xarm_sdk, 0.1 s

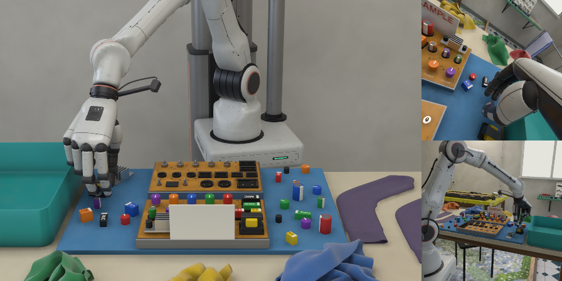R 548 -421 68, 0 1 -100, 91 -41 -1, 21, tips 22 45 176, 33 87 178, 9 88 178, -14 57 94, -30 55 85. Base. Camera 1850 -422 684, -91 17 -37, 19 98 -1
arm.set_servo_cartesian([547.5, -420.7, 68.2, -179.5, -0.6, 65.5])
arm.set_gripper_position(130)
arm.move_thumb(21.7, 45.5, 176.4)
arm.move_index(33.5, 87.3, 177.9)
arm.move_middle(8.6, 87.9, 178.0)
arm.move_ring(-14.0, 57.1, 94.1)
arm.move_little(-30.5, 55.4, 85.0)
base.move(0.0, 0.0, 0.0)

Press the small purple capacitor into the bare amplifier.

arm.set_servo_cartesian([547.9, -427.4, 68.5, -179.6, 0.0, 54.6])
arm.move_thumb(21.7, 45.4, 176.4)
arm.move_index(33.4, 88.1, 178.1)
arm.move_middle(8.6, 88.0, 178.0)
arm.move_ring(-14.1, 57.3, 94.5)
arm.move_little(-30.2, 55.5, 85.0)
base.move(-0.1, 0.2, 0.0)
